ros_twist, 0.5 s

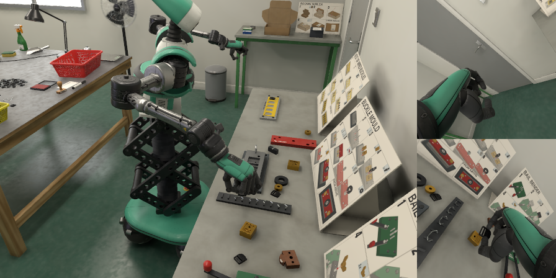R 244 -764 110, 6 -15 -99, 91 -39 12, 11, tips 18 28 107, 18 64 108, 6 45 65, -10 41 58, -22 42 52. L 442 468 129, 37 24 -90, -92 -4 -39, 14, tips 17 -27 106, 17 -67 108, 6 -44 74, -10 -40 66, -21 -39 60. Base. Camera 92 -1482 731, 7 86 -51, 100 -8 -1

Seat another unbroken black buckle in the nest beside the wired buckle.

right_twist: {linear: {x: 0.193, y: 0.188, z: 0.002}, angular: {x: -0.04, y: -0.02, z: 0.47}}
right_gripper: {position: 0.000}
right_thumb: {thumb_x: 0.000, thumb_y: 0.000, thumb_z: 0.000}
right_index: {index_x: 0.000, index_y: 0.000, index_z: 0.000}
right_middle: {middle_x: 0.000, middle_y: 0.000, middle_z: 0.000}
right_ring: {ring_x: 0.000, ring_y: 0.000, ring_z: 0.000}
right_little: {little_x: 0.000, little_y: 0.000, little_z: 0.000}
left_twist: {linear: {x: 0.000, y: 0.000, z: 0.000}, angular: {x: 0.00, y: 0.00, z: 0.00}}
left_gripper: {position: 0.014}
left_thumb: {thumb_x: 0.000, thumb_y: 0.000, thumb_z: 0.000}
left_index: {index_x: 0.000, index_y: 0.000, index_z: 0.000}
left_middle: {middle_x: 0.000, middle_y: 0.000, middle_z: 0.000}
left_ring: {ring_x: 0.000, ring_y: 0.000, ring_z: 0.000}
left_little: {little_x: 0.000, little_y: 0.000, little_z: 0.000}
cmd_vel: {linear: {x: 0.000, y: 0.000}, angular: {z: 0.000}}
